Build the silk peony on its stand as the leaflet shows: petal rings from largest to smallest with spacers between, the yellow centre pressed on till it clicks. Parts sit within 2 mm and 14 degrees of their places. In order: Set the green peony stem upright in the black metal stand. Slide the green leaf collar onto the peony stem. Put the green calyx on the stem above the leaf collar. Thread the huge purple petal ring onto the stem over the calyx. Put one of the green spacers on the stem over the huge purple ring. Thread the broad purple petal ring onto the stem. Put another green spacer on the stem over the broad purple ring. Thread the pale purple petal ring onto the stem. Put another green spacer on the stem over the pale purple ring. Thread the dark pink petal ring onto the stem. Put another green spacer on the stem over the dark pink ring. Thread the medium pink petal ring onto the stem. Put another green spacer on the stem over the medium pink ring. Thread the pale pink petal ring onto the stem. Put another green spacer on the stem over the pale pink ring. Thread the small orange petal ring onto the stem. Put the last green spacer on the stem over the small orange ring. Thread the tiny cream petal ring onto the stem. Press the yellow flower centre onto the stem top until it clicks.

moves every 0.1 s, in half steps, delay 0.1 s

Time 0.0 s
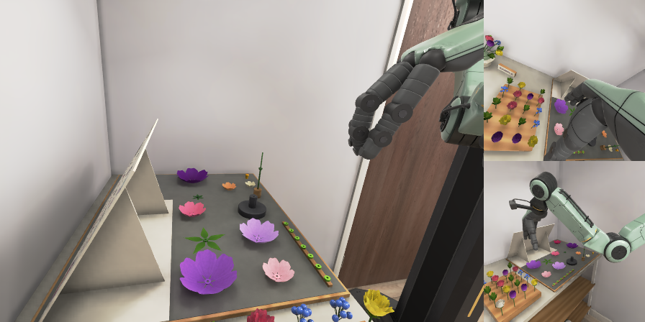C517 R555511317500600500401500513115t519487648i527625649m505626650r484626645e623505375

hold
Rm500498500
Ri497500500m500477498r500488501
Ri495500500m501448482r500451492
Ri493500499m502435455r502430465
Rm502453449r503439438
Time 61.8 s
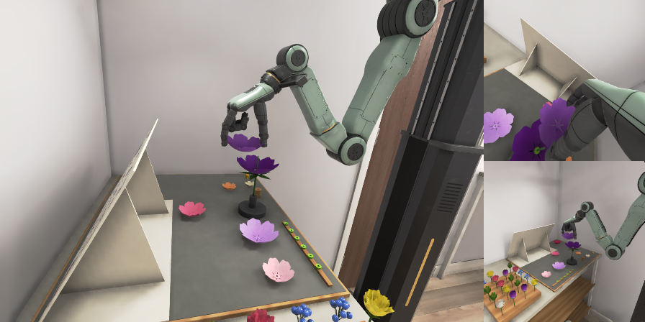C517 R504535416500600500403500474068t519494649i519609650m508553583r487550573e591539442

hold
R513502505489500495500
R530504512477500492500
R540506512483500496500
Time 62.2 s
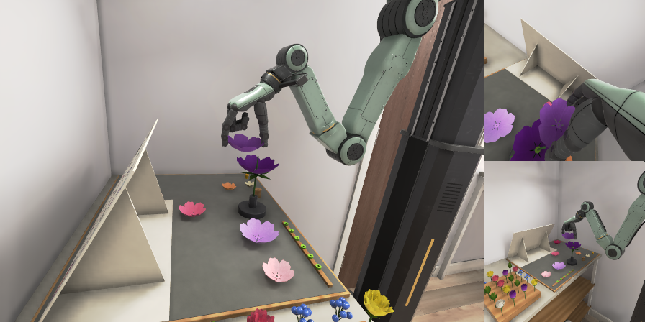C517 R506535416502600497403501475068t519494649i519609650m508553583r487550573e591540443

R543504509
R536504505
R526504504
R512504503
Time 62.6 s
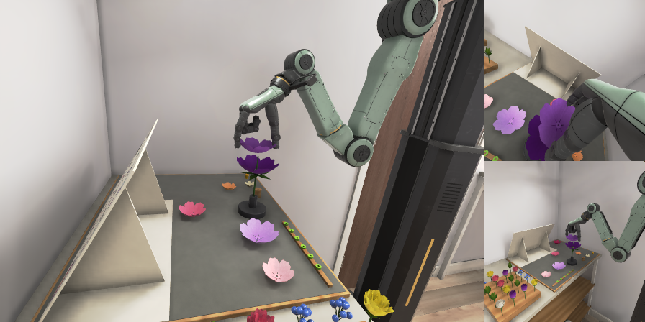C517 R514536417503599489403500475068t519494649i519609650m508553583r487550573e599541446

R502506500
R500506500
R500506500
R500506500
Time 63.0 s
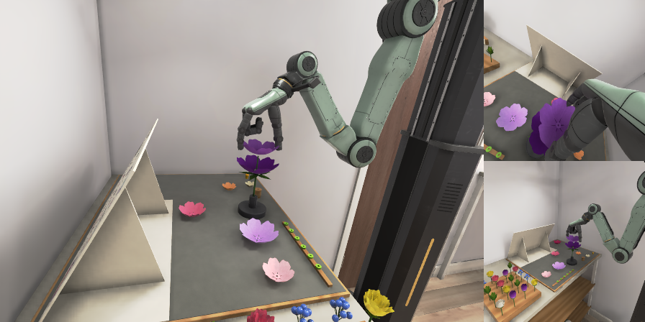C517 R516537418504599489403501474068t519494649i519609650m508553583r487550573e602542446

R500506500
R498506501
R498508501
R500508500
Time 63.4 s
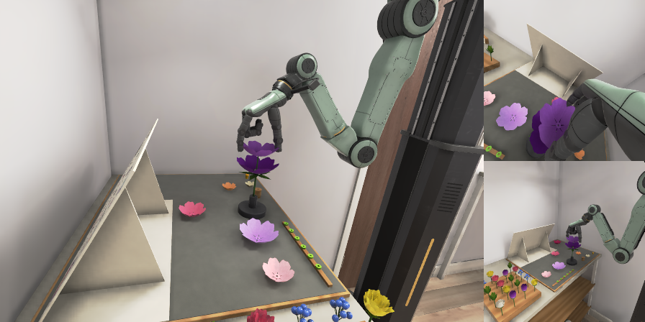C517 R516539418504599489403501474068t519494649i519609650m508553583r487550573e602542446

R500508500
R500506500
hold
hold
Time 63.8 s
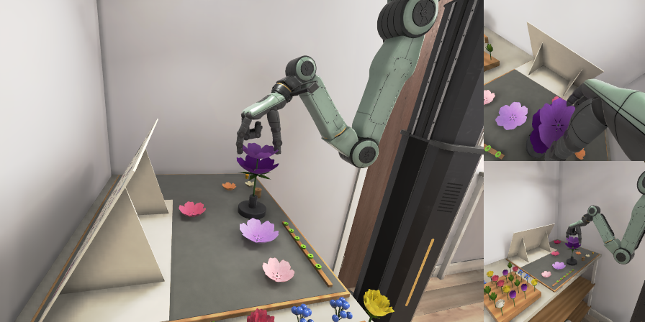C517 R516541418504599489403501474068t519494649i519609650m508553583r487550573e604542446

hold
R500514500
R502528499
R502532499
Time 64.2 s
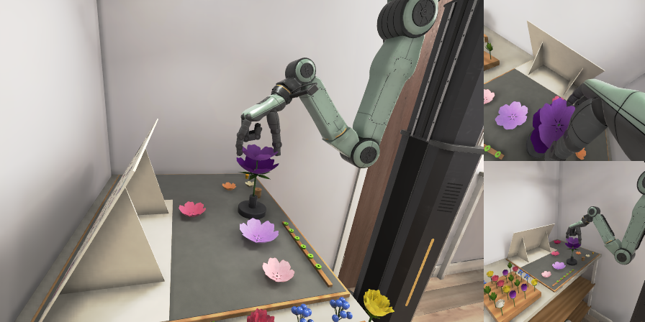C517 R515543418504599489403501474068t519494649i519609650m508553583r487550573e605542447

R502526500t501502500i500498500
R501516502t500501500i500499500
Rt500499500i500501500
R500500500
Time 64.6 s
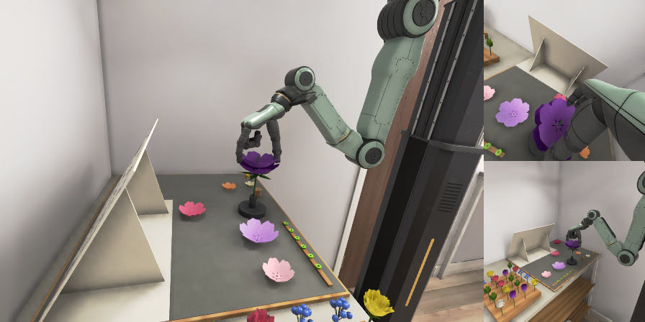C517 R516547418504599489403501474069t520493649i519609650m508553583r487550573e609543447

Rt500499500i500501500
Rt500499500i500501500
Rt500497499i500503500
Rt500496499i500508500m500500502r500500502
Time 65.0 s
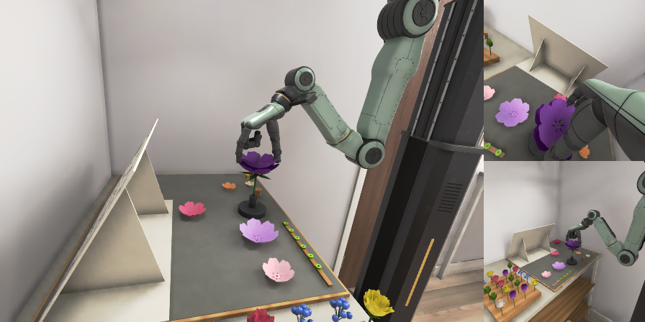C517 R516547418504599489403501474071t519492649i519611650m508553583r487550573e609543447

Rt500496499i500510500m500500504r500499504
Rt500498500m500500505r500499505
Rm500500504r500499504
Rt500502501m500500503
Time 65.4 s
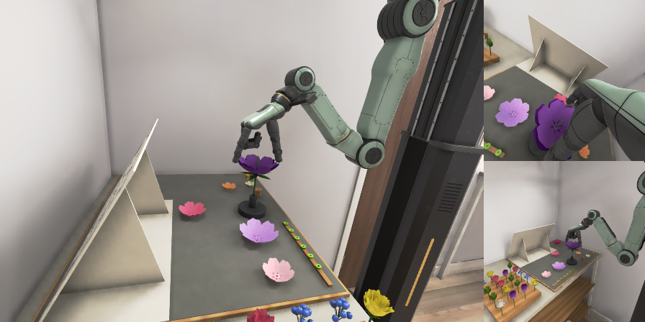C517 R516547418504599489403501474080t519488648i519621649m508553587r487548578e609543447

R500498500
R500486500t500502501r500500501
R501472496
R510470484
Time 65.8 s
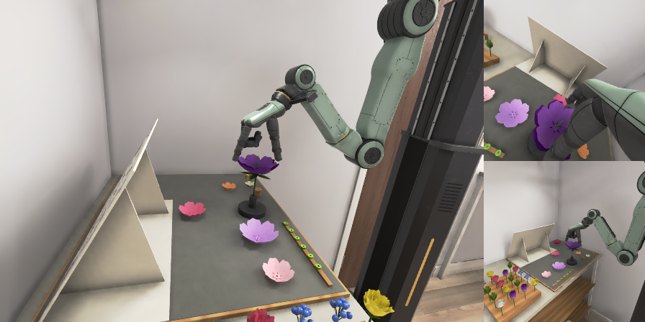C517 R516545418503599489403501474078t520490648i519621649m508553589r487548579e609542447

R517476471502500500500t500502500i500497500
R526494455504500501500t500505500i500493500
R534510438504498501500t500508500i500491500
R539528427504498501500t500510500i500490500
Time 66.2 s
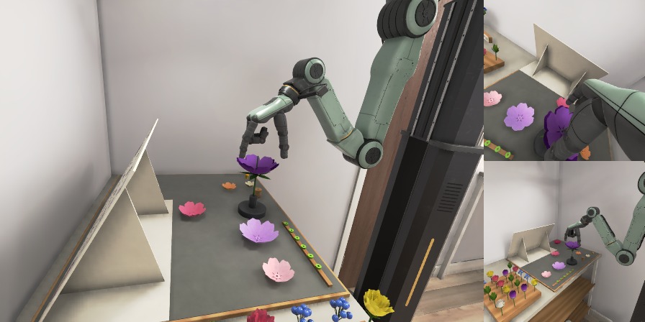C517 R520542410503600491403501474071t520494649i519616650m508553589r487548580e607542446

R542540424504500501500t500511500i500490500
R546548425t500511500i500490499
R546550425502500500500t500510498i500489493
R545552427502500500500t500510491i501489487
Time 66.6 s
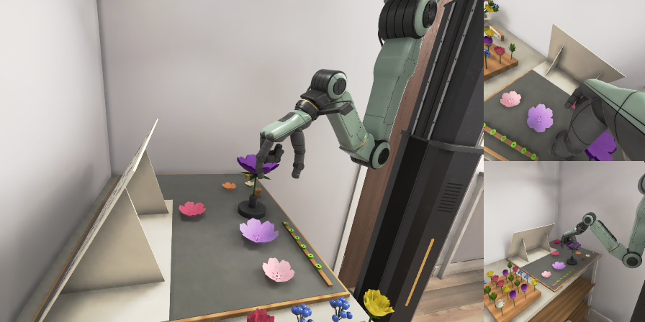C517 R530551394502600494403501474051t520507649i519602649m508553589r487548580e615543448

R545552427502500500500t501511484i502490483
R545552427502500500500t502510482i503491487
R545554427502500500500t502508488i502491494
R543554428502500500500t501508495i501491499
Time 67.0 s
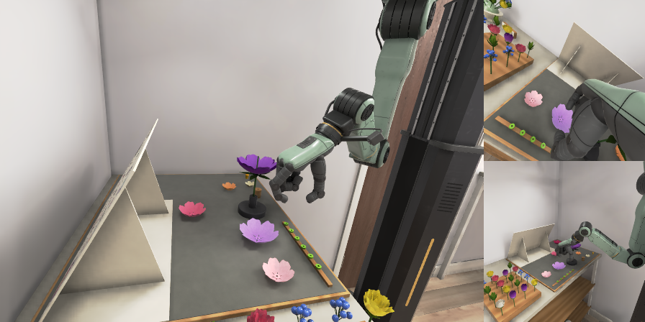C517 R540563377501600497403501475030t522522632i522588631m508553589r487548580e617543450

R542554430502498500500t500509499i501490500
R538554437502498500500t500508500i501495500
R532552448502500500500t500506500i500495500
R520546468t500506500i500498500
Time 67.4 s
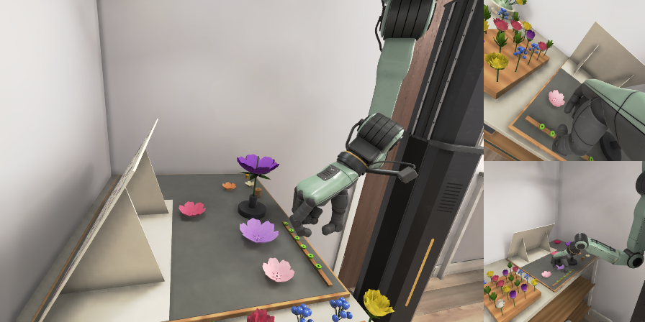C517 R548575363500600500403500474015t522531629i523578631m508553589r487548580e615543448

R510536486t500497499i500498499
R503520497t500498499i500497499m500500497r500501497
Rt500499500i500499500m500500501r500501500
Rt500503500m500500501r500500501
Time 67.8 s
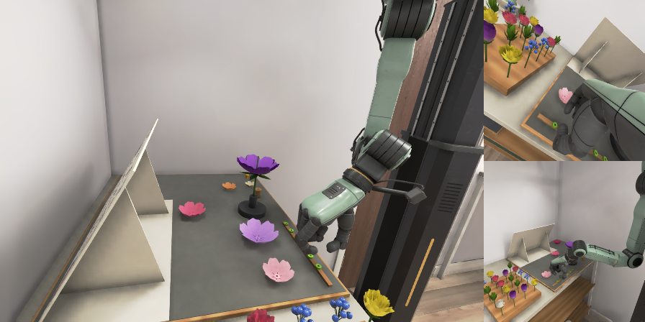C517 R550581360500600500403500475014t522532628i524576630m508553588r487549578e615543447

Rt500504500
R500502500t500501499i500499499m500500499r500499500
R500514502t500501500i500501500m500500501
R500528502t500502500
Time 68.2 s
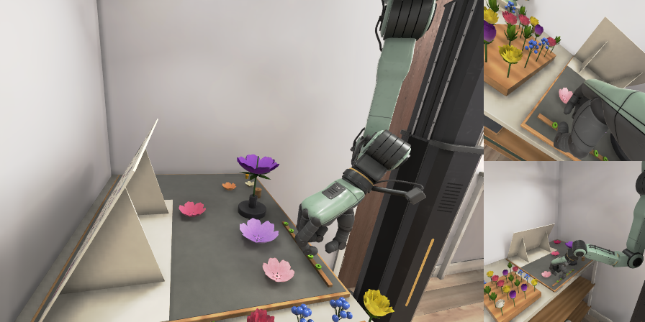C517 R550582360501600500403500474010t522535628i524575630m508553589r487548580e615543448

R502536500i500501500m500500501
R502536500t500501500
R500528500
R500520502
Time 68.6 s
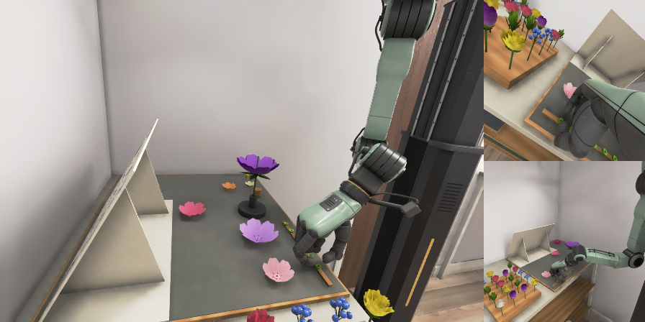C517 R551589360501600500403501474009t522536629i524577630m508553590r487548579e615543449

R500510500
R500504500
hold
Rt500501500i500499500
Rt500504500i500495500
hold
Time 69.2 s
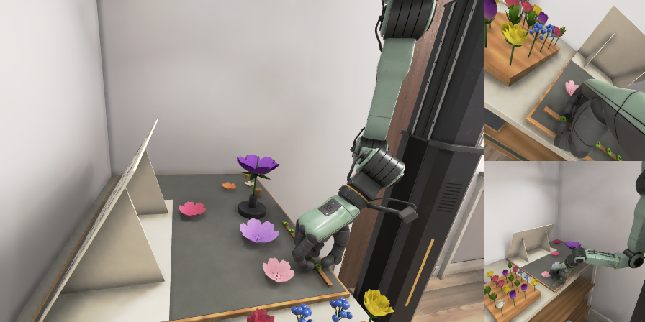C517 R551591360501600500403501474009t522537629i524576630m508553590r487548579e616543449

Ri500495500
Rt500502500i500495500
Ri500495500
Rt500502500i501495500
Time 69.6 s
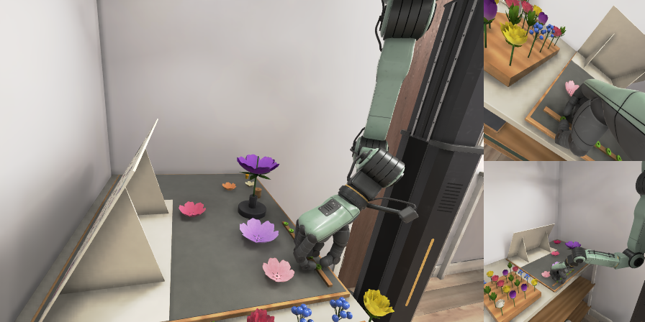C517 R551591360501600500403501474002t522540629i524571631m508552590r487548579e616543449

Rt500503500i501495500
Rt500500499i500499500
Ri500499499m500500498r500501499
Rt500501499m500500497r500501497
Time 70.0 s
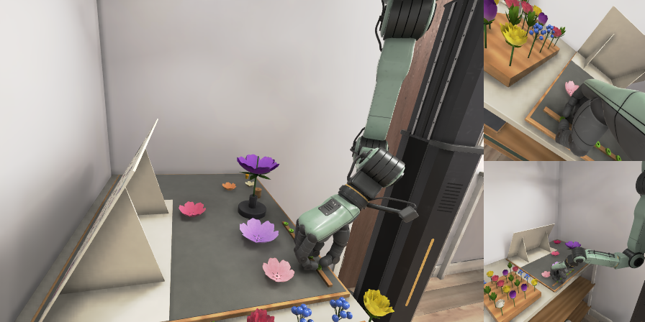C517 R550591360501600500403501474000t522541629i525567631m508552590r487548579e616543449

R500500500t500503500i500498499m500500496
R500498500
R500496500m500500498r500500499
R500494500r500500499
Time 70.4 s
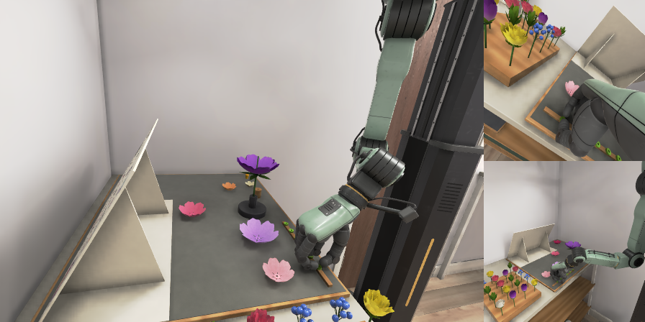C517 R551591360501600500403501474000t522542629i525567631m508553586r487549577e616543449

R500480500
R499464504
R490450516
R482444532
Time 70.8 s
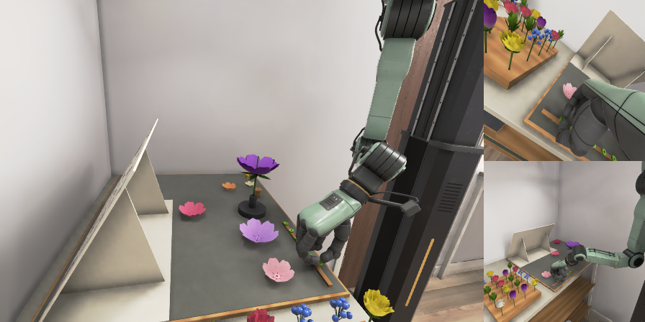C517 R550586360500600500403500474000t522542629i525567631m508553585r487549576e616543449

R471436550
R461432564
R457434572
R454436575
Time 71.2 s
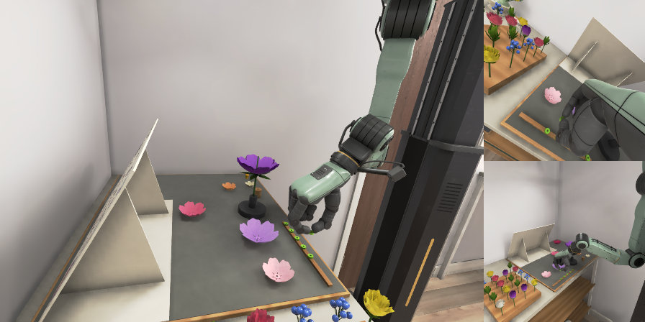C517 R544573371501600499403500474000t522542629i525567631m508553585r487549576e617543451

R454436575
R454436575
R454436575
R454438577
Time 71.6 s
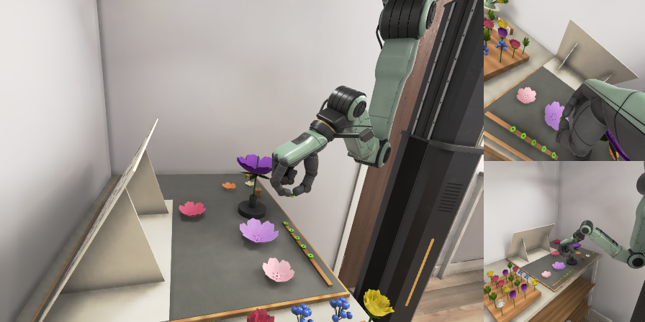C517 R535558387501600499403501474000t522542629i525567631m508553585r487549576e618543451

R451444580
R450448582
R453456579
R457464574
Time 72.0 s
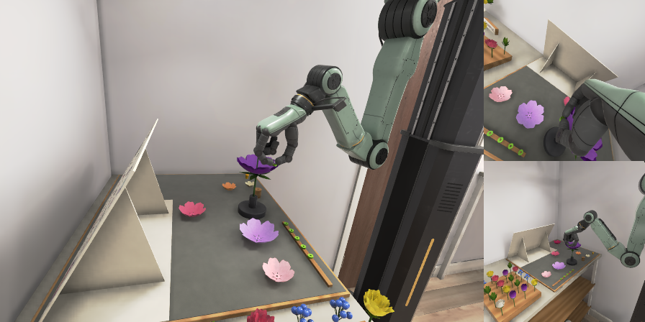C517 R524546405501600499403500474000t522542629i525567631m508553585r487549576e612543447

R465474559
R475482541
R487492519
R495498505
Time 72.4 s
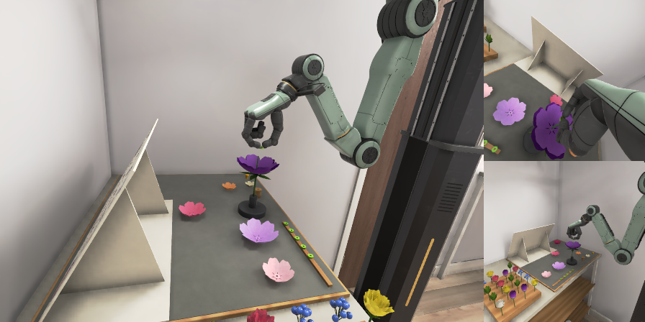C517 R517540418501600499403501474000t522542629i525567631m508553585r487549576e604542445

R500500500
hold
R500502500
R500512500
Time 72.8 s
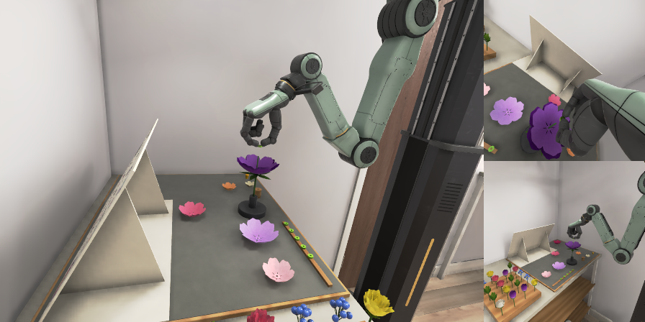C517 R516539419501600500403501474000t522542629i525567631m508553585r487549576e603542445

R500524498
R500526498
R500520500
R500516500
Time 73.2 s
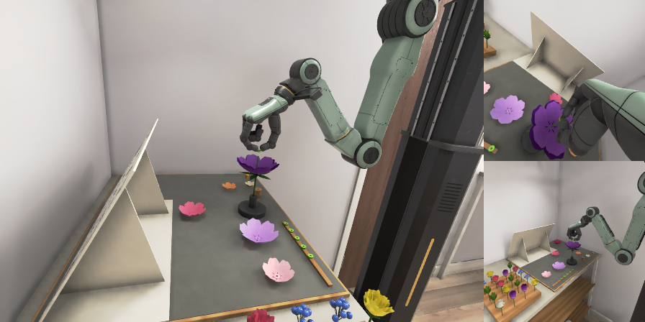C517 R516543418501600500403501474000t522542629i525567631m508553585r487549576e606542446

R500510500
R500508502
R498506501
R498506500
